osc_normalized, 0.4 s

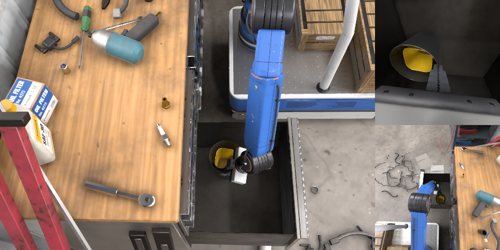R 444 637 154, 40 -13 -91, 15 99 -7, 2. Camera 446 1126 1658, 9 -42 -90, -100 -4 -8

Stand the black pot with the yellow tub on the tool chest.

[-0.007, 0.010, 0.567, 0.004, 0.004, 0.031, 1.00]
